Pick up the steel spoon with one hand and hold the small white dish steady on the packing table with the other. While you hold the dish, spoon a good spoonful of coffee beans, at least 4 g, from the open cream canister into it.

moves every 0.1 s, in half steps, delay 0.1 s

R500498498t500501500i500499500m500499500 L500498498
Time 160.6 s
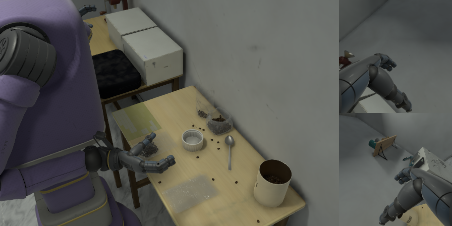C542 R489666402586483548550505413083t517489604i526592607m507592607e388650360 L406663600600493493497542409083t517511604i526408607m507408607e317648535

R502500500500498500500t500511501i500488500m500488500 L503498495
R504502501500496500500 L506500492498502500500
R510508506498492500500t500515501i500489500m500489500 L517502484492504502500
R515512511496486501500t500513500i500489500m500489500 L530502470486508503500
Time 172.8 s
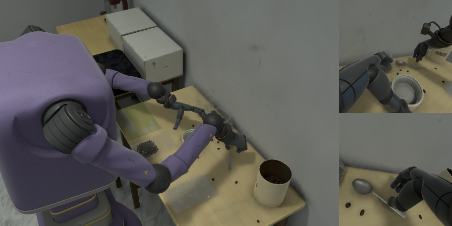C542 R556741469498598519600504491022t516521605i526559607m507559607e483704405 L515734496526569433407500464083t517527594i526392596m507392596e412704547

R482526502 L498498500
R486524501500498500500
R490522502
R494516501
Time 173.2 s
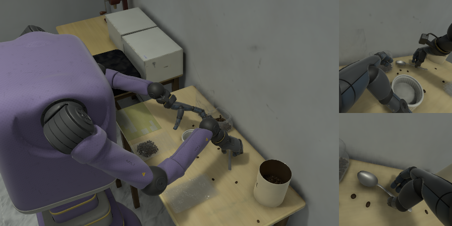C542 R553747470497598519600504492022t516521605i526559607m507559607e481706405 L515734496526569433407500464083t517527594i526392596m507392596e412704547

R496510499
R498506499
R498504499
hold
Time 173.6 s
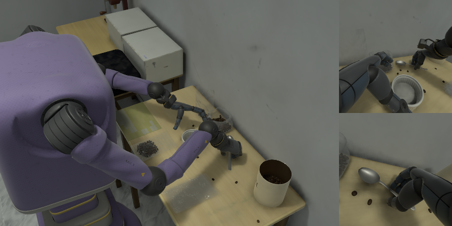C542 R552749470498598519600504492021t516521605i526558607m507558607e480707405 L515734496526569433407500464083t517527594i526392596m507392596e412704547

Rm500501500
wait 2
R498500499t500505500i500495500m500495500 L497502495
L497510488
Ri500495500m500495500 L498522482
Rt500504500i500495500m500495500 L499528478t500497503i500504503m500504503
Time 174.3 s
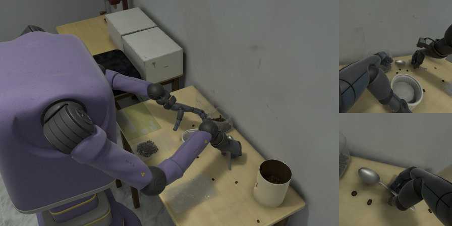C542 R552749470498598519600504492015t516524605i526555606m507555606e480707405 L515736495526569433407500464083t517527594i526392596m507392596e412704546

Ri500495500m500495500 L500530475t500497502i500502501m500501501
Rt500503500i500495500m500495500 L501528479t500489506i500509503m500504502
R496500499t500504500i500495500m500495500 L500524484t500497502i500502501m500501501
Rt500499500i500495500m500501500 L501520487t500492504i500509503m500504502
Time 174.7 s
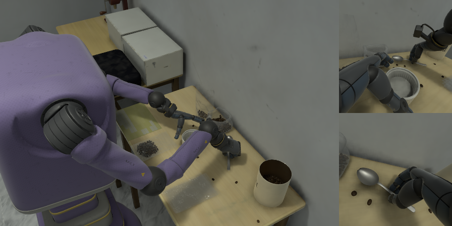C542 R552749470498598519600504492006t517528605i526550607m507550607e480707405 L516743490526569433407500464083t517523597i526395598m507395598e413707541

R494500499t501505498i500496498m500498499 L502514491t500504498i500499501m500499501
Rt502518493i500489494m500494497 L501508496t500498501i500503502m500501501
Rt504529486i500482489m500490495 Lt500505497i500497499m500497499
Rt504531484i500480487m500489494 L498498499t500503498
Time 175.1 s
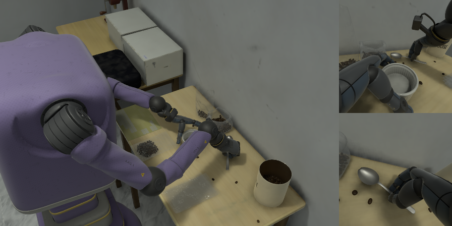C542 R552749470498598519600504492003t517529605i526547606m507548606e480707405 L516747488526569433407500464083t517520599i526398600m507398600e414707538

Rt504530485i500480487
Rt503526487i500480488m500489495
Rt503524487i500485491
hold
